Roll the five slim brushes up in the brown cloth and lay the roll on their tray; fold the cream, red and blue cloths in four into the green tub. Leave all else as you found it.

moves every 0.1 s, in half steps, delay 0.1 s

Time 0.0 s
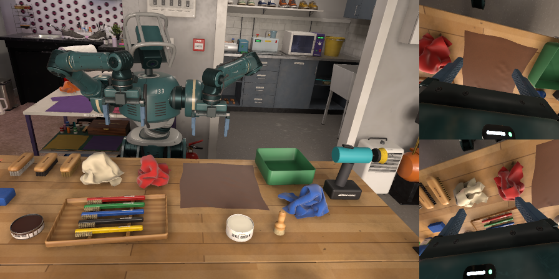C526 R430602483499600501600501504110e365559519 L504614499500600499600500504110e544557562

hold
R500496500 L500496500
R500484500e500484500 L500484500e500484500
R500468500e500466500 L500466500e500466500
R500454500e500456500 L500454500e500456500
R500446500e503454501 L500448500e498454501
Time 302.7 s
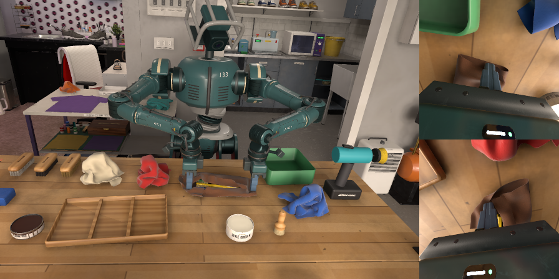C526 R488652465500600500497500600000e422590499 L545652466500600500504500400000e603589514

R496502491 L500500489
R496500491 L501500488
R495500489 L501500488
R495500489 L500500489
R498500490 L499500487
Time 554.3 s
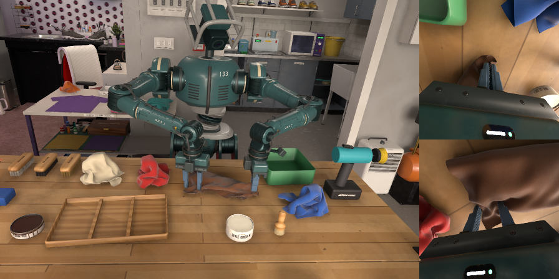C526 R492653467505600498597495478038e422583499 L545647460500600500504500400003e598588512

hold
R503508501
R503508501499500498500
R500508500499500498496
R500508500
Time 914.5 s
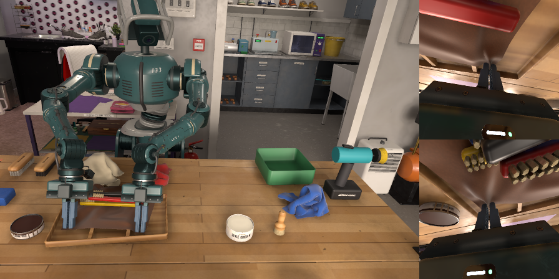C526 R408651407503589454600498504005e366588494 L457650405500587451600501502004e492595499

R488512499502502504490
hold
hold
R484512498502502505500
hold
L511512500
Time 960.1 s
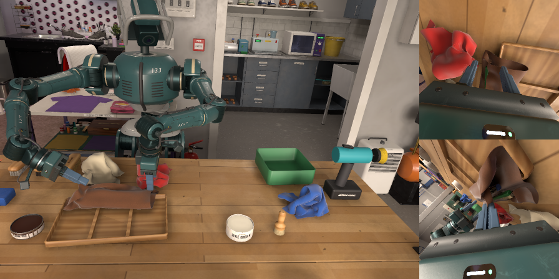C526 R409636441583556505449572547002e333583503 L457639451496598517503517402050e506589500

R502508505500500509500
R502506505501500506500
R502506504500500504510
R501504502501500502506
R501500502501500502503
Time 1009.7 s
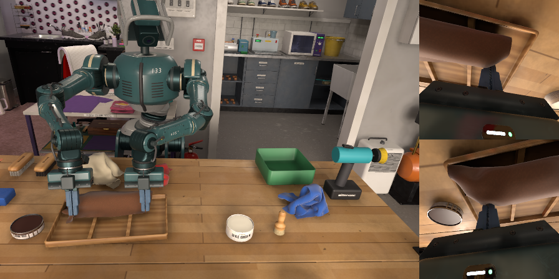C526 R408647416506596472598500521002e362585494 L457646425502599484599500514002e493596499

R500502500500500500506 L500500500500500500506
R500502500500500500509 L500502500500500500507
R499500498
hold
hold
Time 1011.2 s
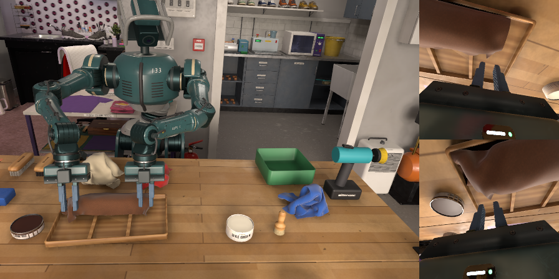C526 R407640414507594466598500520020e360582494 L458640423503598478599500513020e495594499

R492466506497506499503 L515464504496506500503
R491464508498508501500 L519464505496508500500
R491464508498508501500 L523464507497510499500
R489464509500506500500 L526466508498508501500
R488466512500506500503 L526468508498508501503
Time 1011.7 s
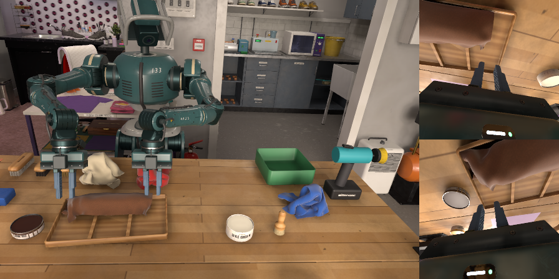C526 R404631416505593463599501514023e355578495 L464630424502597474600500506023e503591500

R488466518500506500500 L531468515500510500500
R487464525502506499500 L536470523502512499500
R488462532502508499500 L543470529500514500500
R487464536503508501503e473472512 L546470535500514500503
R486468539504506500500e474472511 L547474538502512499500
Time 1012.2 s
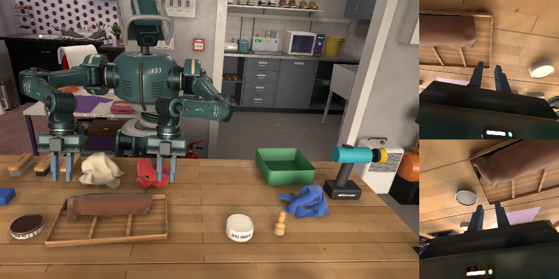C526 R401621422503593464600500507029e349572497 L474621430499596473600500495029e515589503

R487470536504506500500 L544478535502512499500
R489476529 L534482529500510500500
R492482521502502499500 L524486520500506500500
R498492510502502499500 L511494510
Le505492502
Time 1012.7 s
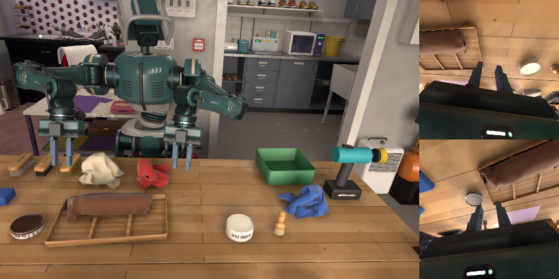C526 R398614430501594466600500504029e342567500 L483616438497596474599500486029e527589509

R500502500
hold
R502500504501498502503
R505500511502492504500
R508502518504486505504
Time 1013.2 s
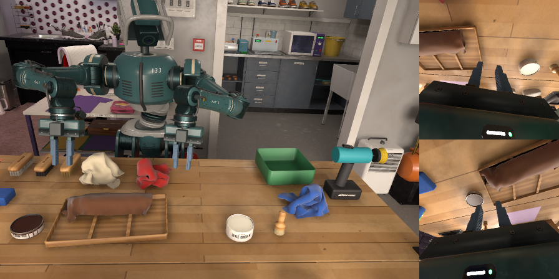C526 R398614430501594466600500504029e342567500 L483616438497597474599500486029e527588509

R509502525506482508500
R511502530508478509500
R514502533508476509500
R515502535508476509504
R514502537509474511500
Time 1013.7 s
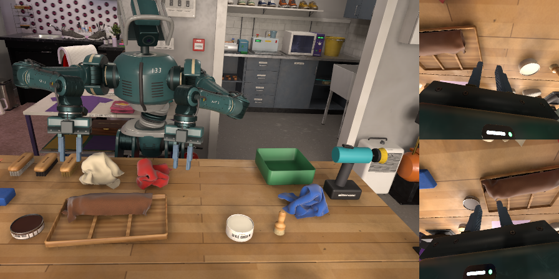C526 R401615438499596473597508524037e342567500 L483616438497597474599500486029e527588509

R515502539510472513500
R517502538510470513500
R518502540509470511503e508488499
R518502540509470511500
R516504541509468511500
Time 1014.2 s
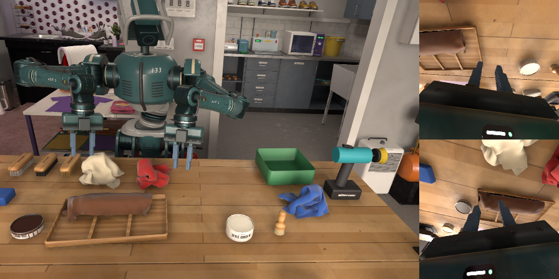C526 R406615449495598480585515550040e344565500 L483616438497597474599500486029e527588509

R516506541510468509500
R515504539510470509504
R515504539508470508500
R516506537509470505500
R513506536508472503500
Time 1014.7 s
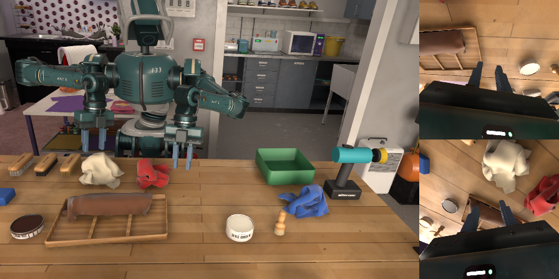C526 R410616460492599486565516574044e346564499 L483616438497597474599500486029e527588509

R514508533507472501504
R514510531506472499500
R511514530508472499500
R511520530508470499500e492508501
R512526532507468497504e492510501
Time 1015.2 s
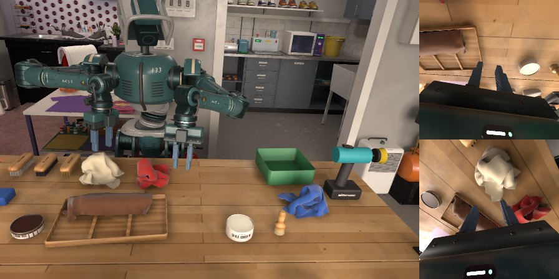C526 R413619468494599490545512589048e345566499 L483616438497597474599500486029e527588509

R512530532507468497500e496514500
R511532530508470499500
R510532528506470499500
R509532526505472498504
R509530525505474498500
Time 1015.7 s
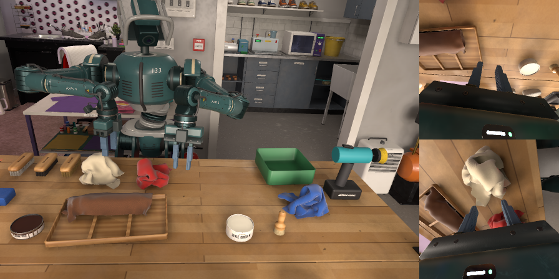C526 R416628478498600496513504599056e344570499 L483616438497597474599500486029e527588509

R509526520505478498500
R508522518504482500500
R504514514504488500500
R501506506502494499500
hold
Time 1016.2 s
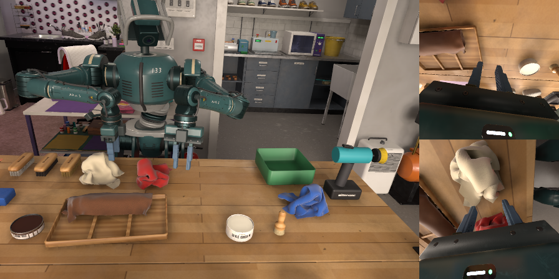C526 R418633483500600500497500600056e345574498 L483616438497597474599500486029e527588509

R500500500
hold
R500506500
R500520500
R500534500
R500544500
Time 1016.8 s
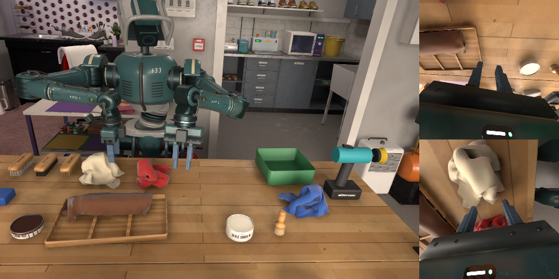C526 R418636483500600500496500600056e344575498 L483616438497597474599500486029e527588509

R500550500
R500552500
R498550501500500500497e500520500
R498542501e500512500
R499528498e500510500
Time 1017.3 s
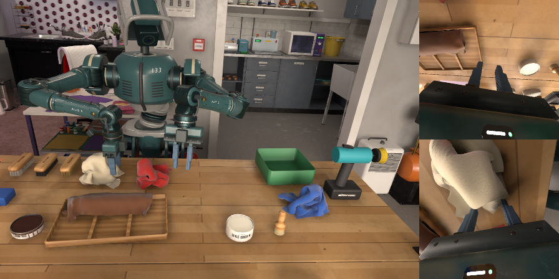C526 R418650483500600500496500600053e345582498 L483616438497597474599500486029e527588509

R500514500
hold
L500498500
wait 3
R500500500500500500490
R500500500500500500490
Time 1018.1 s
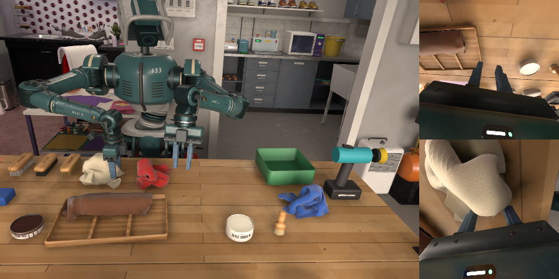C526 R418652483500600500496500600053e345583498 L483616438497597474599500486029e527588509

R500500500500500500490
R500500500500500500490
R500500500500500500490
R500500500500500500493
hold
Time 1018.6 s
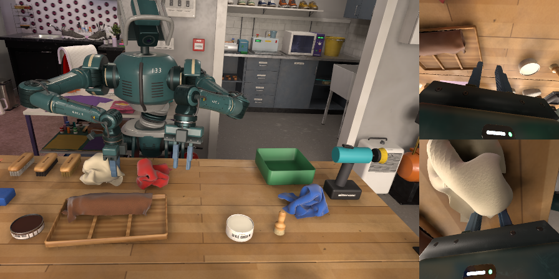C526 R418652483500600500496500600032e345583498 L483616438497597474599500486029e527588509

hold
R500502500500500500490
R500502500500500500490
R500500500500500500491
R500500500500500500492
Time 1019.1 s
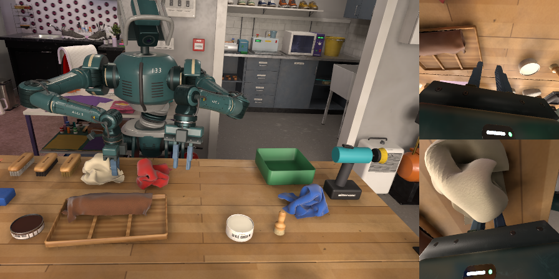C526 R418652483500600500496500600017e345583498 L483616438497597474599500486029e527588509

R500500500500500500495
hold
hold
hold
hold
R500502500500500500490
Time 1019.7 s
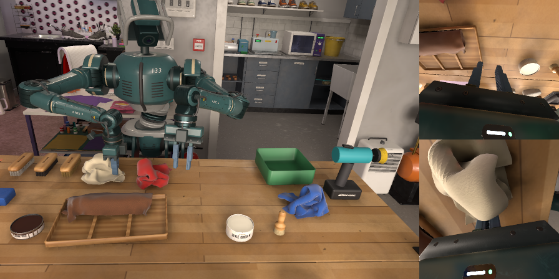C526 R418652483500600500496500600004e345583498 L483616438497597474599500486029e527588509

hold
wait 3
R500498500
R500486500497500499500
R499472498496500500500
R499460498494500501500
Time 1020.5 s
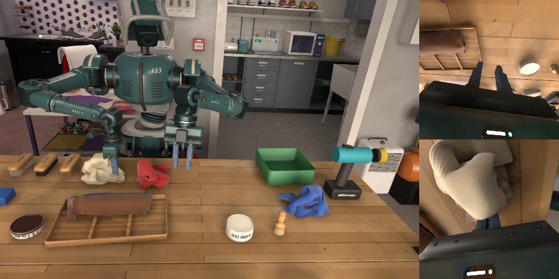C526 R418650483500600498496502600003e345583498 L483616438497597474599500486029e527588509

R502452499493500499500
R502448499491500500500
R500446500491500500500
R500448500491500500500
R499450498492500501500
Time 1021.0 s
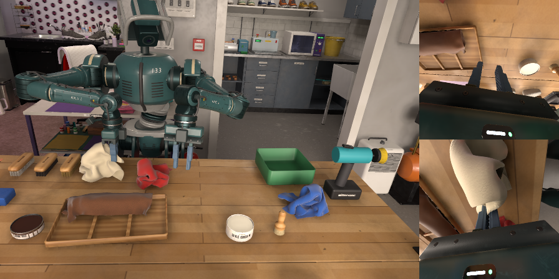C526 R418636483501600491496509599003e343576499 L483616438497597474599500486029e527588509

R499458498494500501500
R502470499496500500500
R500484500
hold
hold
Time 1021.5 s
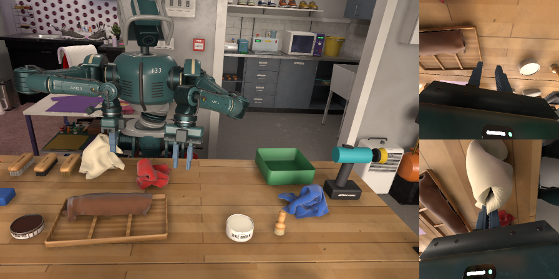C526 R418628482500599486496514599003e343571499 L483616438497597474599500486029e527588509

hold
hold
hold
R499482498496500500500e499482503
R500464496493500499500
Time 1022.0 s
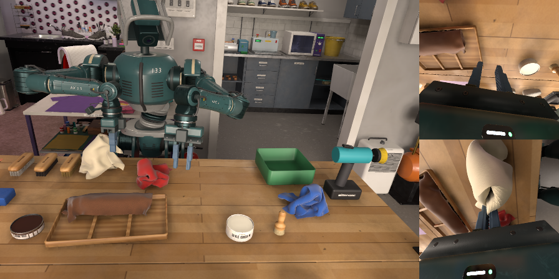C526 R418628482500599486496514599003e343571499 L483616438497597474599500486029e527588509

R499450494491500500500
R497442493489500500500
R496432491489500500500
R496426491487500501500
R498422490487500499500
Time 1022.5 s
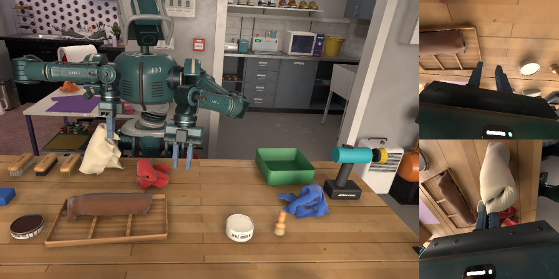C526 R417612480501597477496523597003e342563501 L483616438497597474599500486029e527588509

R498420490487500499500e498454516
R495418489485500500500
R496416491485500500500
R496416491487500499500
R497418488487500499500
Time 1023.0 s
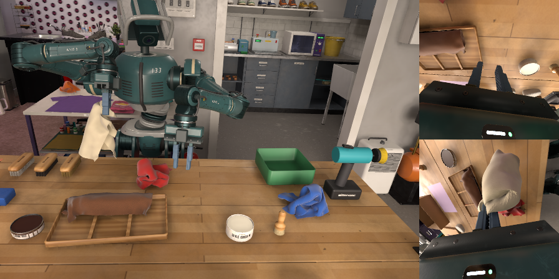C526 R416589478501593464497536593003e342552505 L483616438497597474599500486029e527588509

R498422490487500499500
R497428493487500499500
R497436493487500501500
R497444493489500500500e505470515
R497454493491500500500
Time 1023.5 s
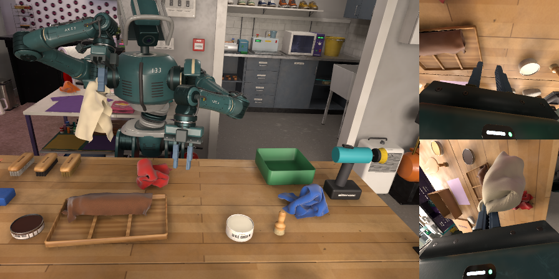C526 R415570475501588453496547588003e343544509 L483616438497597474599500486029e527588509

R498464495493500499500
R498480496496500500500
hold
R502498499
hold
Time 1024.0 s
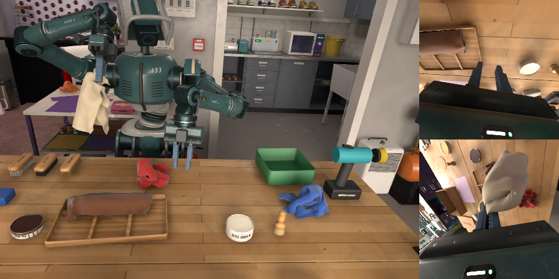C526 R415563474502586450497550586003e343540511 L483616438497597474599500486029e527588509

hold
hold
hold
hold
hold
